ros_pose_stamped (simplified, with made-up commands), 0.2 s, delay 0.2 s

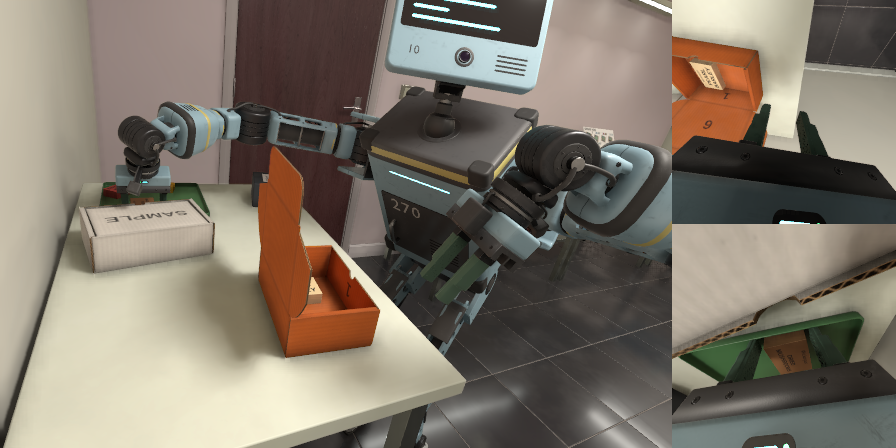R 632 -468 842, -12 -29 -95, 93 -36 -1, 67. L 554 269 1006, 35 -30 -89, 55 83 -7, 38. Base. Camera 1001 445 1253, -71 -59 -38, -68 72 16
right_pose: {position: {x: 0.6324, y: -0.4681, z: 0.8423}, orientation: {x: 0.814, y: 0.559, z: -0.131, w: 0.086}}
right_gripper: {position: 0.0674}
left_pose: {position: {x: 0.5538, y: 0.2691, z: 1.0057}, orientation: {x: 0.270, y: 0.933, z: -0.100, w: 0.216}}
left_gripper: {position: 0.0376}
base: {forward: 0.0000, left: 0.0000, turn_left: 0.000}

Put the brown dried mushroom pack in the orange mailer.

right_pose: {position: {x: 0.6281, y: -0.4737, z: 0.8439}, orientation: {x: 0.810, y: 0.565, z: -0.130, w: 0.087}}
base: {forward: 0.0002, left: 0.0000, turn_left: 0.001}
